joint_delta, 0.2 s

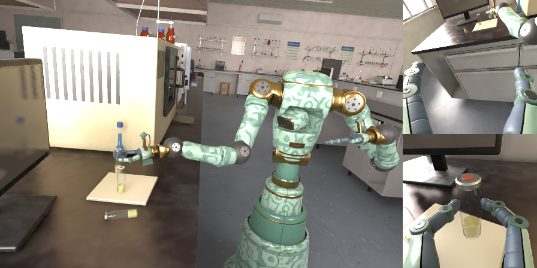R joints 43 8 60 78 -8 -21 69, 435 -588 79, 56 -82 -12, -83 -56 -1, 16, tips 0 -13 96, 0 14 96. L joints 5 39 0 144 -93 53 -135, 308 65 175, 39 -91 -15, -88 -32 -34, 83, tips 0 50 96, 0 -49 97. Torso joints 353. Camera 1127 -261 391, -95 -12 -28, -15 99 8

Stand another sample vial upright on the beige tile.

R498500501490501510501485t500514494i500481491
